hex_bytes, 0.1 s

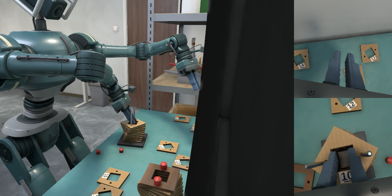R -60 397 876, 50 86 -10, -18 -1 -98, 20. L 212 227 848, 38 87 -32, -65 1 -76, 10. Base. Camera 1281, 0 31 95, 100 -1 0

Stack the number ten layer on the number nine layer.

800800800800800800C1F800800800800800800E8E800800800
